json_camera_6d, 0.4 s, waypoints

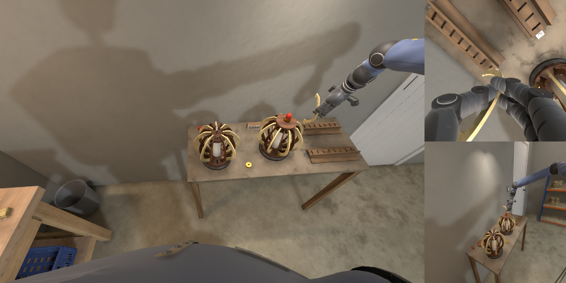R 566 -159 934, -13 41 91, -69 62 -37, 0, tips 0 -7 174, 15 1 175, -15 8 178. Base. Head 8 53. Camera 866, -1 -60 -80
{"arm": {"position": [0.566, -0.159, 0.934], "rotation": [0.713, 0.672, -0.201, -0.690, 0.620, -0.375], "gripper": 0.000, "thumb": [0.000, -0.007, 0.174], "index": [0.015, 0.001, 0.175], "middle": [-0.015, 0.008, 0.178]}, "base": [0.000, 0.000, 0.000], "head": [0.136, 0.921]}

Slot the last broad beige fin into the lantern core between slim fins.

{"arm": {"position": [0.524, -0.185, 0.886], "rotation": [0.710, 0.674, -0.204, -0.693, 0.617, -0.373], "gripper": 0.000, "thumb": [0.000, 0.004, 0.170], "index": [0.015, -0.005, 0.172], "middle": [-0.015, -0.009, 0.170]}, "base": [0.000, 0.000, 0.000], "head": [0.137, 0.921]}
